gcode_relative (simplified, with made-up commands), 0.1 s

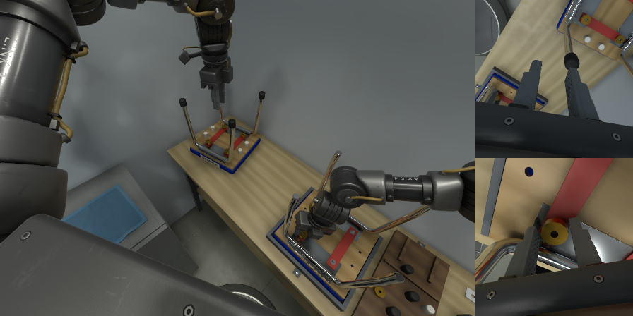R 416 -121 74, -2 9 -100, 19 -98 -9, 36. L 601 250 410, 0 -1 -100, 100 -2 0, 29. Base. Camera 124 25 753, 61 21 -76, 32 -95 0

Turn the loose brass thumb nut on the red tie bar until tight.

T1 G91 G1 X0.1 Y0.3 Z0.2 A0.1 B-1.0 C12.4 S36.3
